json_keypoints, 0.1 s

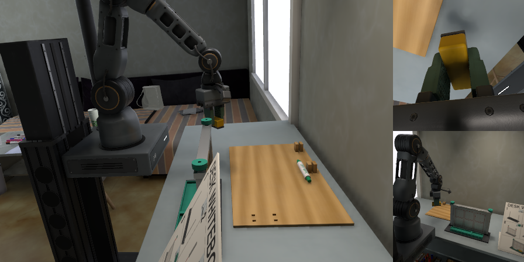R 382 8 166, 0 0 -100, -81 -59 0, 25. Base. Camera 444 -902 446, -13 94 -33, 99 11 -9
{"arm": {"points": [381.0, 7.7, 286.3, 399.8, 21.2, 166.4, 363.4, -5.5, 166.2]}, "base": [0.0, 0.0, 0.000]}

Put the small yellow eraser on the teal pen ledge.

{"arm": {"points": [344.3, -29.8, 293.3, 362.0, -19.1, 173.3, 327.8, -40.2, 173.2]}}
